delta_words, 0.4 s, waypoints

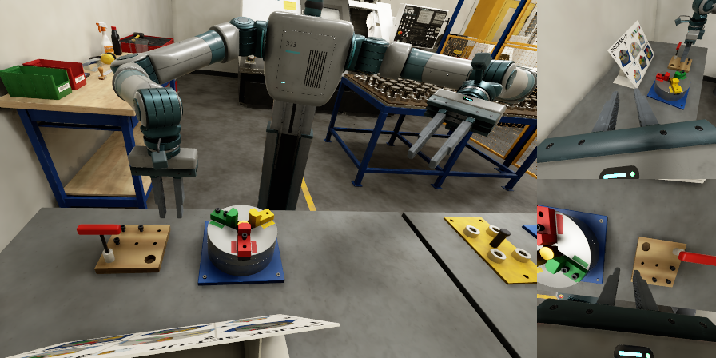R -185 441 473, 0 100 0, -99 0 -11, 28. L 343 215 458, -63 54 -55, -66 0 75, 32. Base. Camera 567, 7 56 83, 99 -12 0

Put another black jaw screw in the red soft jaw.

R left 96 down 50 away 27 tipaway 0 L left 1 tipaway 0 B500500500
